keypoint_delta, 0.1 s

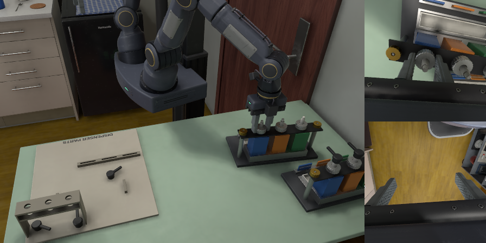R -461 470 1425, 0 100 0, 47 0 -88, 110. L 259 639 781, 0 100 0, 97 0 25, 35. Base. Camera 775, 0 62 78, 100 -1 0

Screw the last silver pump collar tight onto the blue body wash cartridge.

R500500500 L499501500498499476507500526 B500500500
